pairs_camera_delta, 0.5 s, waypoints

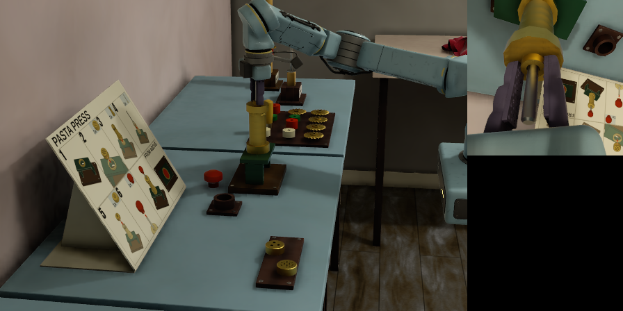R 60 -134 1849, 2 94 35, 36 32 -88, 21. Camera 727, -2 -94 -34

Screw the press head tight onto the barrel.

position x=-10 y=+1 z=+3 rotation rx=+1.3 ry=+59.4 rz=+21.4 grip=-21
